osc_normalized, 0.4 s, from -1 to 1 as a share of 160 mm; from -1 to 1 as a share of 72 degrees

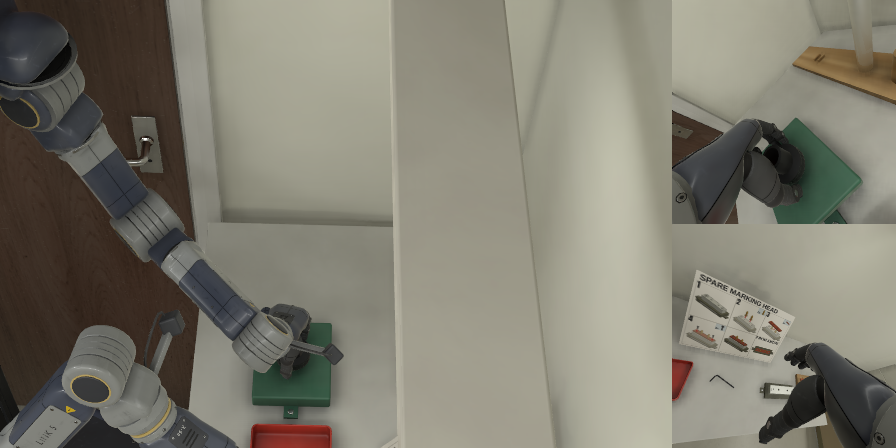R 566 -175 402, 0 0 -100, 100 0 0, 96, tips 15 -12 123, 21 106 124, 4 106 125, -13 107 122, -28 104 102. L 483 214 53, 0 0 -100, 20 -98 0, 62, tips 15 -9 124, 24 -85 126, 6 -85 126, -10 -40 66, -22 -39 59. Base. Camera 918 -650 1664, -24 56 -79, 91 42 2

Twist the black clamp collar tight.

[-0.002, 0.001, 0.001, 0.000, 0.000, 0.000, -1.00, 0.000, 0.000, 0.000, 0.000, 0.000, 0.000, 0.000, 0.000, 0.000, 0.000, 0.000, 0.000, 0.000, 0.000, 0.000, 0.001, 0.004, -0.003, 0.001, -0.002, 0.003, -0.15, -0.002, -0.033, 0.000, 0.000, 0.024, 0.000, 0.005, 0.029, 0.000, 0.000, 0.000, 0.000, 0.000, 0.000, 0.000, 0.000, 0.000, 0.000]
